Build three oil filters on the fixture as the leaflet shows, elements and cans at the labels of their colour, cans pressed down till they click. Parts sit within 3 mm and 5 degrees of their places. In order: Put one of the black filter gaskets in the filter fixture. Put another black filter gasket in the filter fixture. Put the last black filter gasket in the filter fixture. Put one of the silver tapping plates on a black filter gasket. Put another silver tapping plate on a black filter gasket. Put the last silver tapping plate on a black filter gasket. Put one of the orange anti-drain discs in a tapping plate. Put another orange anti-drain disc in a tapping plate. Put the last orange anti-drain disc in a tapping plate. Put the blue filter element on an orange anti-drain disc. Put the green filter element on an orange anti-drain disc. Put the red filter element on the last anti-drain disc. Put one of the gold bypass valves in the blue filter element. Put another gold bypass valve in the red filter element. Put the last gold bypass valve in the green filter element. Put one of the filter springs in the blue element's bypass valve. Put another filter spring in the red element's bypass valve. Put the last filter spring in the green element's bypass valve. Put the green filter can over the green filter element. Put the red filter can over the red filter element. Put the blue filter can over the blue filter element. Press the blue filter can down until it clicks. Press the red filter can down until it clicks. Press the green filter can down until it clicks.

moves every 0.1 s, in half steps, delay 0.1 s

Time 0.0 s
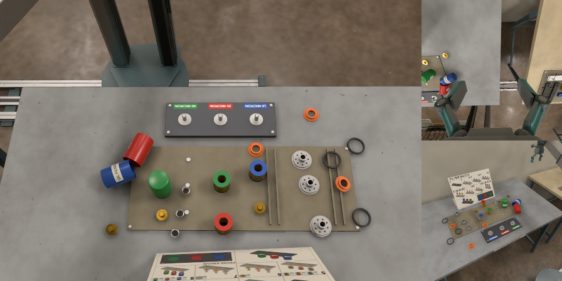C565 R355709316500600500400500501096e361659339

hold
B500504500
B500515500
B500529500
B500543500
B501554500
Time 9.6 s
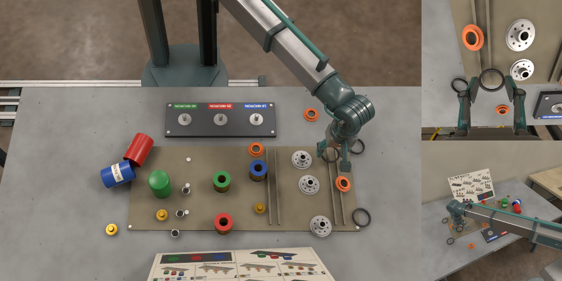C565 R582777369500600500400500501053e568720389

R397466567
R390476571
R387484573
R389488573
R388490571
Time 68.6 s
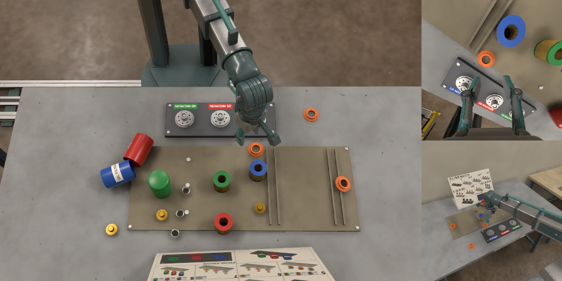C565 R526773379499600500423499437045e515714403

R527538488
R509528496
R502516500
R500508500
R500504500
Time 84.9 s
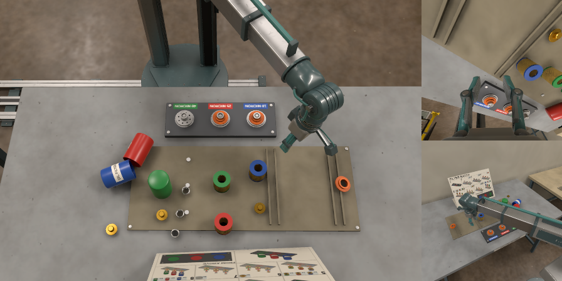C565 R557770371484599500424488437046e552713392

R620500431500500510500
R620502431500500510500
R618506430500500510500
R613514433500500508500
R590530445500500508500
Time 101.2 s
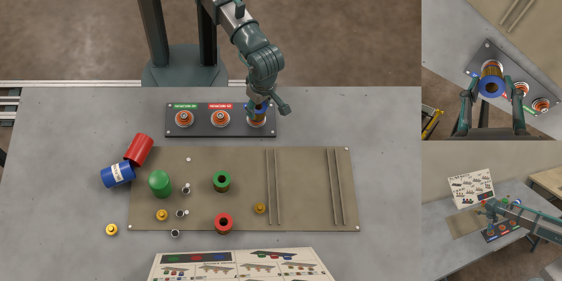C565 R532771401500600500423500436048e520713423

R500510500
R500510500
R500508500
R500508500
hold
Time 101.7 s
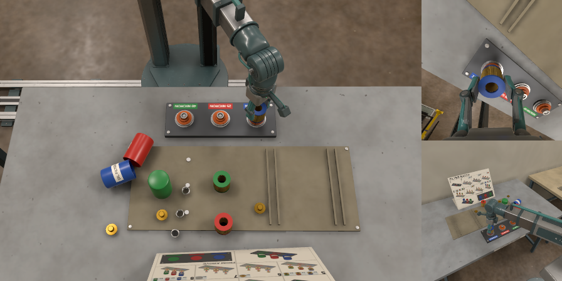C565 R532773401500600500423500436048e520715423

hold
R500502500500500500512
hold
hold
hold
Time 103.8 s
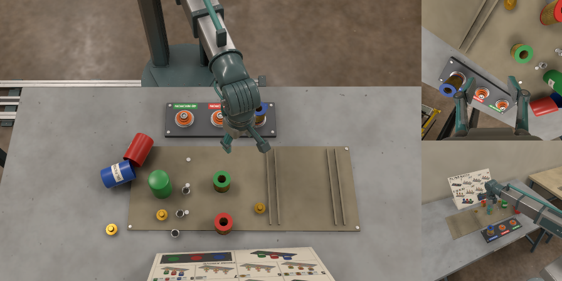C565 R514760368501600501423501436063e508703393

R446534395
R458544421
R473548449
R487540477
R496530491
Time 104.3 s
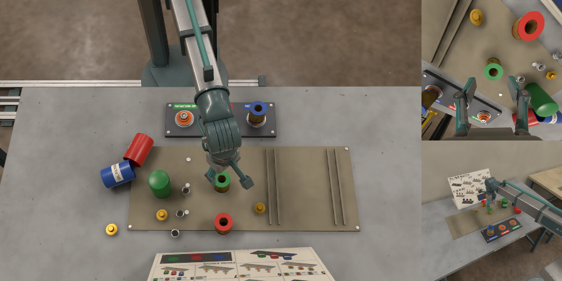C565 R505768350500600501423501436063e499710374

R498516498
R500510500
hold
hold
R500502500
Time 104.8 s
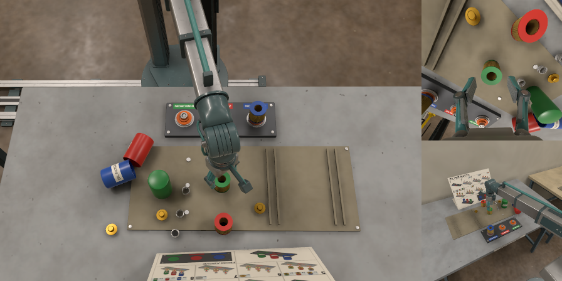C565 R505771349500600500423500436063e499713373

hold
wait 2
R500514502
R500528502
R500542502
R500548500
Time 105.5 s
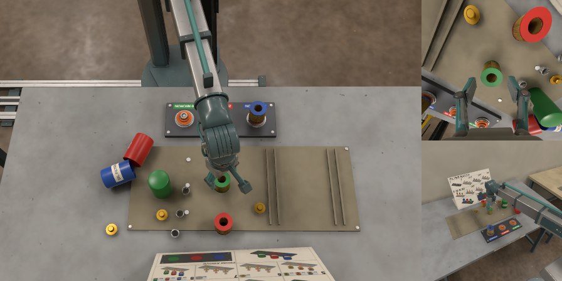C565 R505774349500600500423500436063e499715373

R500540500
R500530500
R500518500
R500510500
hold
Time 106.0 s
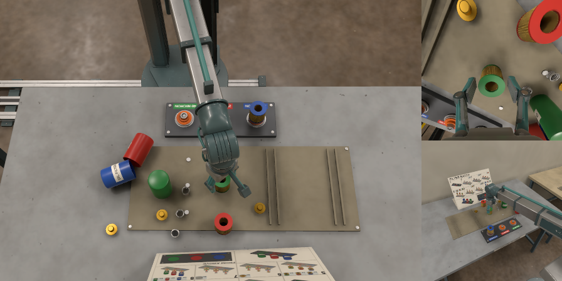C565 R505781349500600500423500436063e499722373

hold
R500500500500500500479
hold
hold
hold
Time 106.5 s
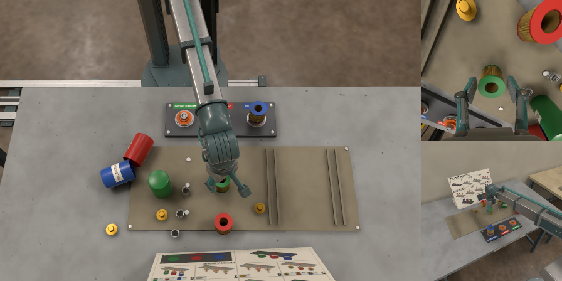C565 R505781349500600500423500436056e499722373

hold
hold
hold
R500500500500500500494
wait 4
R500484500
R497466505
R486442526
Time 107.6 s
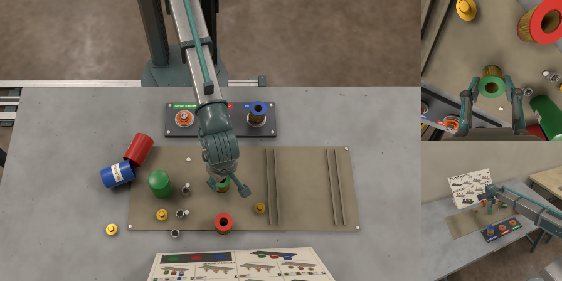C565 R505781349500600500423500436047e499722373

R472430553
R457434583
R446448605
R439464617
R436474621
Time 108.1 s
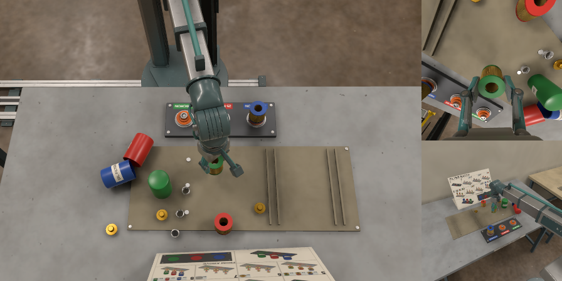C565 R498768361500600500423500436047e493711385

R435480623
R435484623
R435490623
R438498619
R447514599
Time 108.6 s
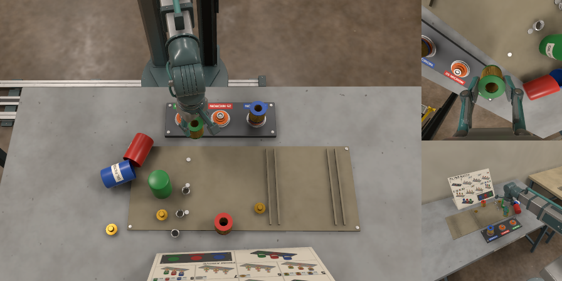C565 R485764387501600500423500436047e481707412

R461530573
R478536542
R490532518
R497520505
R500512500
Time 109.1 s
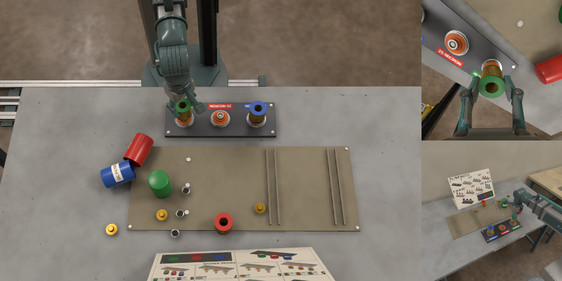C565 R477769402500600500423500436047e474711426

hold
R502504500
R500502500
hold
hold
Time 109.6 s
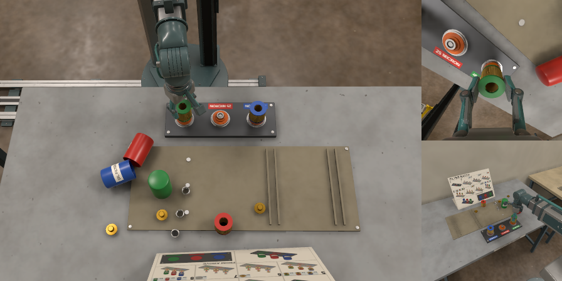C565 R477771402500600500423500436047e474713426

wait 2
R500502500
R500504502
R500508502
R500510502
R500510500
R500510500
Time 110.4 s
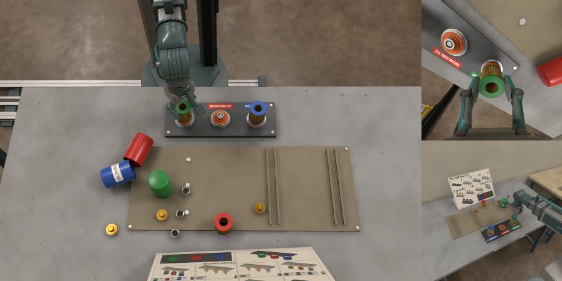C565 R477772402500600500423500436047e474714427

R500510500
R500510500
hold
hold
hold
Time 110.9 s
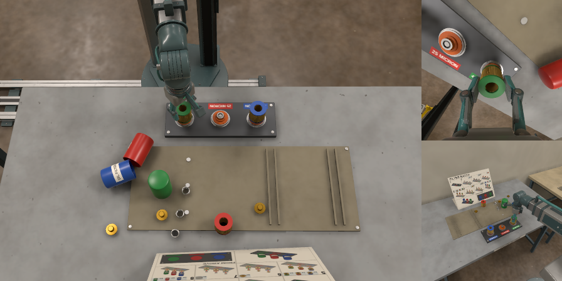C565 R477774402500600500423500436047e474715427

R500502500500500500512
hold
hold
hold
hold
hold
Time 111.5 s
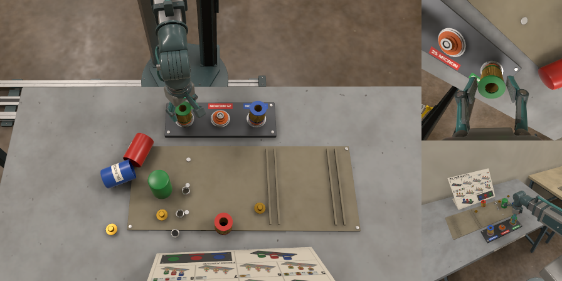C565 R477774402500600500423500436059e474716427

R500492500
R500476500
R502452490
R508430475500500500503
R518426449
R529440416
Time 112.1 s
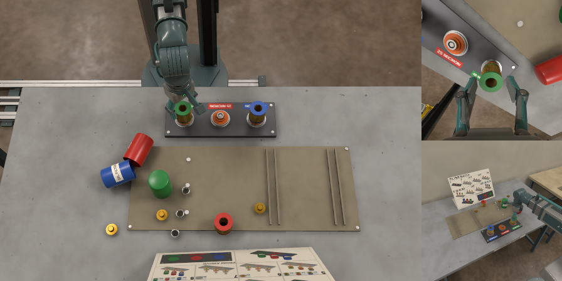C565 R477767401500600500423500436059e474710425

R539464390
R543484374
R544496370
R544500370
R546504371
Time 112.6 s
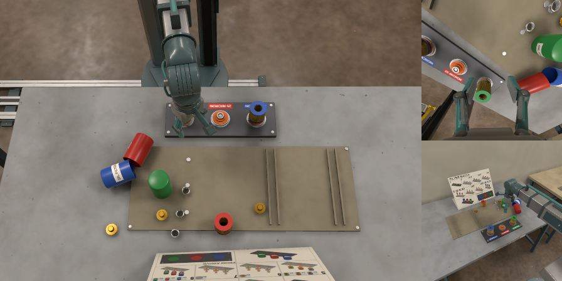C565 R485759379500600501423500436062e481704403

R546504371
R546506371
R546504371
R546506371
R546506371
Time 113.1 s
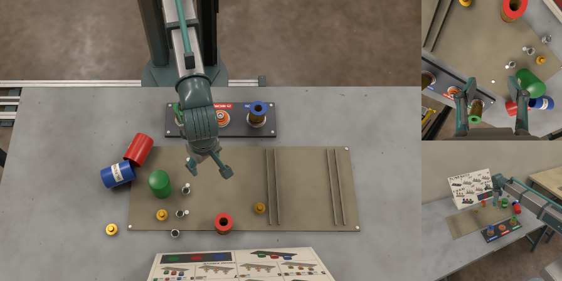C565 R494760352500600501423501436062e490704376

R543512372
R543518374
R537530391
R528542420
R517544453
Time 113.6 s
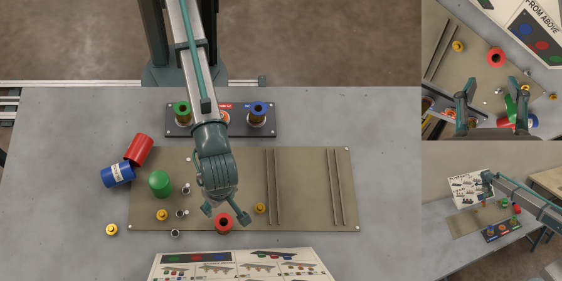C565 R503763325500600501423501436062e498707349

R507538479
R502526492
R500514500
R500508500
hold
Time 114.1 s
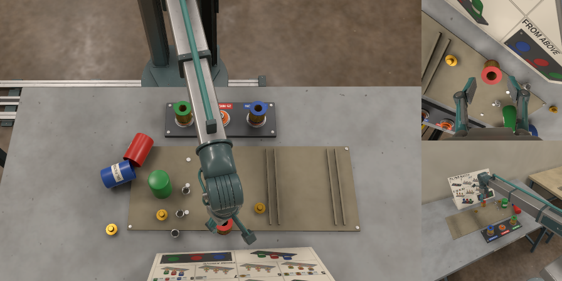C565 R505771319500600500423500436062e500713343

hold
hold
hold
R500514500
R500528502
R500544502
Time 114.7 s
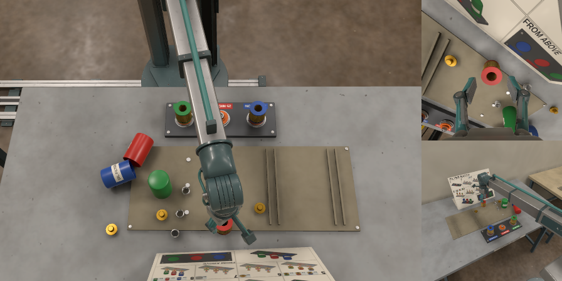C565 R505771319500600500423500436062e500714343

R500548500
R500542500
R500530500
R500518500
R500510500
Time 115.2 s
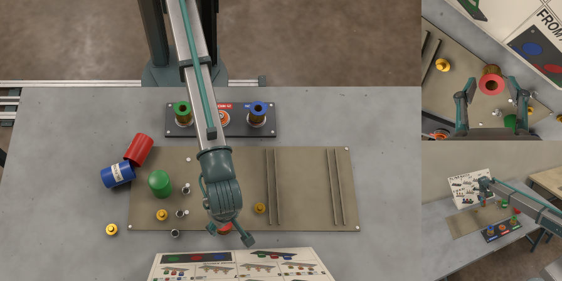C565 R505780319500600500423500436062e500721343

hold
R500502500
R500502500500500500479
hold
hold
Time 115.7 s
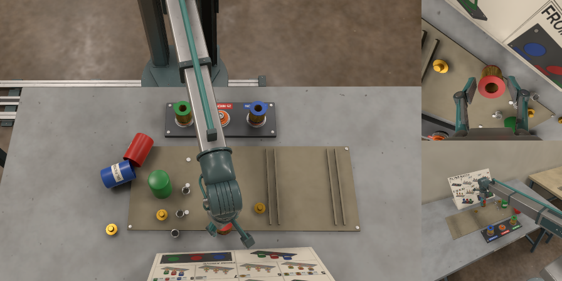C565 R505781319500600500423500436062e500723343

hold
hold
hold
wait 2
R500482500
R501464506
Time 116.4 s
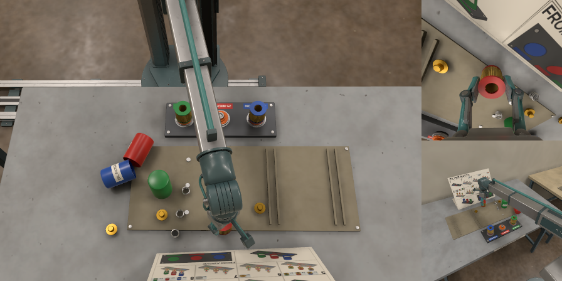C565 R505781319500600500423500436048e500723343

R500442529
R499432557
R500436592
R498448616
R499468633
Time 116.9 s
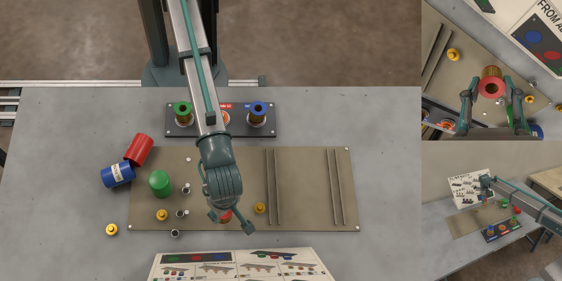C565 R505771327500600500423500436048e500713351

R497478639
R497484639
R497486639
R499488639
R499488639
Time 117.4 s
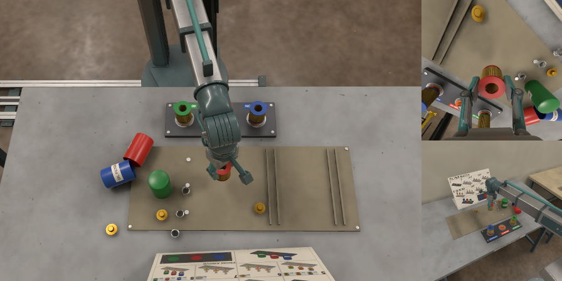C565 R505765355500600500423500436048e499708380

R499488639
R497488639
R499494639
R498504635
R500520611
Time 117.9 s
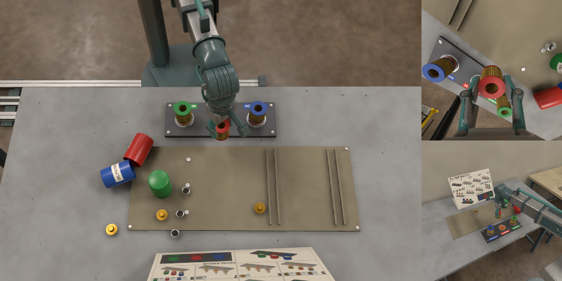C565 R505763385500600500423500436048e498707409

R498536580
R501538543
R500532518
R501520506
R500512500
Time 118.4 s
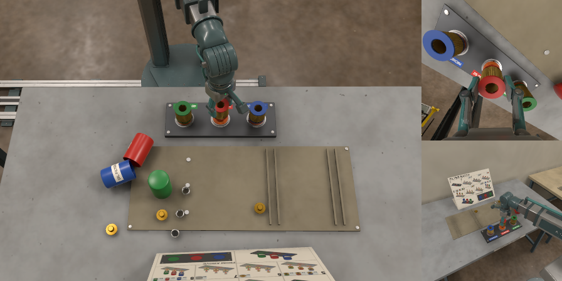C565 R505769401500600500423500436048e497711425

R500508500
hold
hold
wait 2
R500504500
R498506500
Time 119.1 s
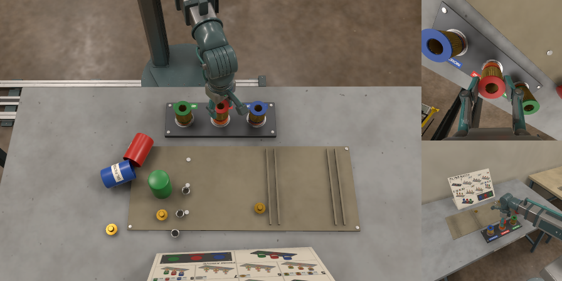C565 R505771401500600500423500436048e497713425

R498510500
R498510500
R500510500
R500510500
R500510500
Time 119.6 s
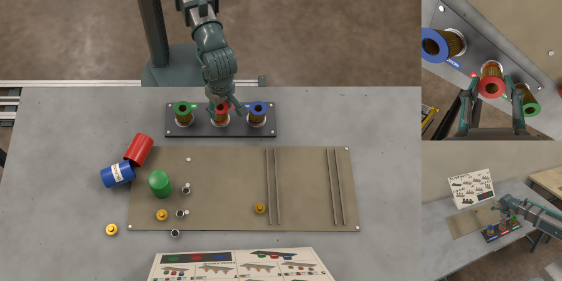C565 R504773401500600500423500436048e497714425

R500510500
hold
hold
hold
R500502500500500500512
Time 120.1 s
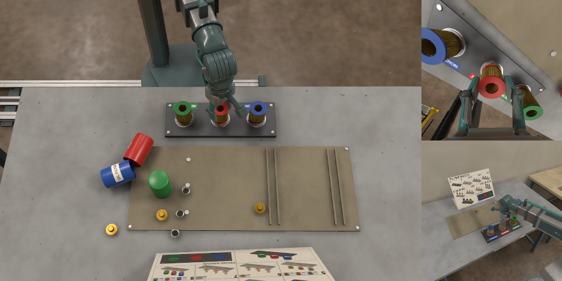C565 R504774401500600500423500436048e497716425

hold
hold
hold
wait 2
R500490500
R500476500
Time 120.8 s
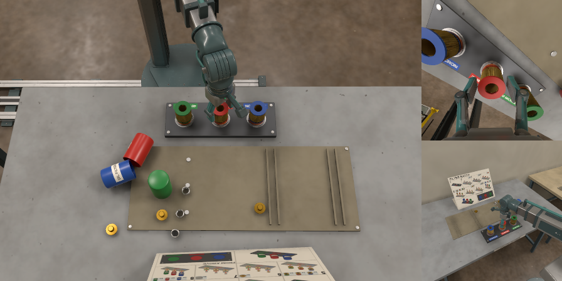C565 R504774401500600500423500436060e497716425

R500448500
R500420500
R505398489500500500469
R513392470
R524410440
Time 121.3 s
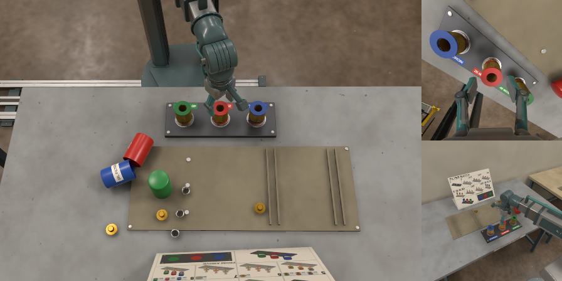C565 R505763401500600500423500436060e497706425

R535446407500500502500
R544484385
R549514376
R549528374
R547534375
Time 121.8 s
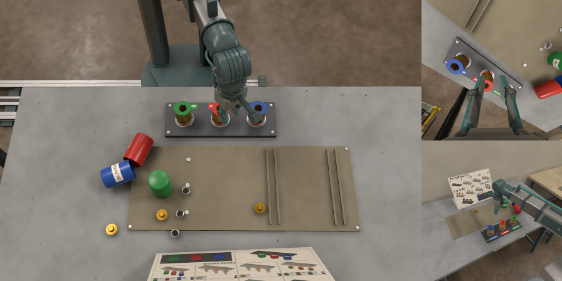C565 R512752383499600500423500436029e504697406

R547536375
R549538376
R548538378
R548538378
R546542379
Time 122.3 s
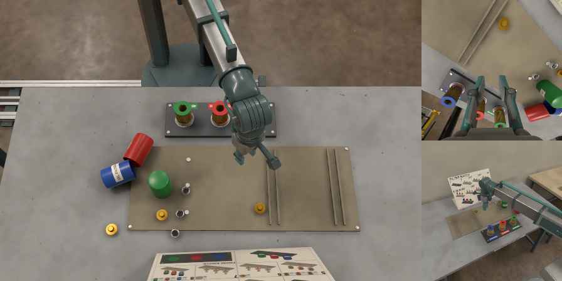C565 R522760356499600500423500436029e514704380

R545550383
R539556402
R528560429
R516554458
R507540479
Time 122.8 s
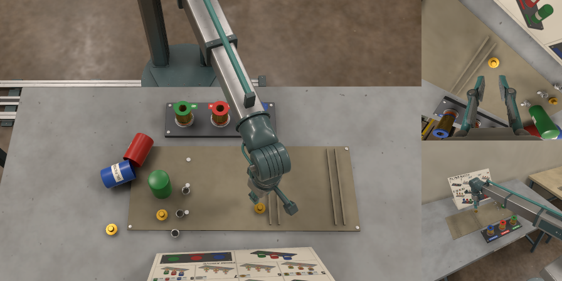C565 R530770334499600500423500436029e523713357

R502528492
R500516498
R500508500
hold
R500502500
